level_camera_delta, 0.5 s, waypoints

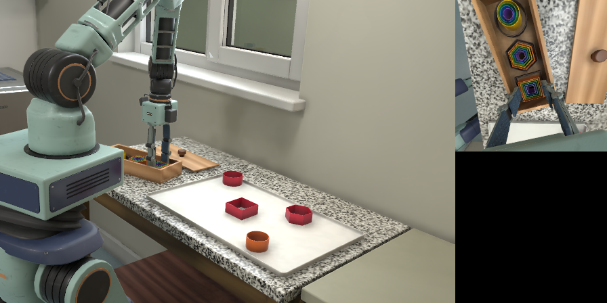R -176 508 1445, -1 100 -1, 52 1 86, 51. Base. Camera 557, 2 31 95, 100 -6 0

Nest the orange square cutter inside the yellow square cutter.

R500499500500500500515 B500500500
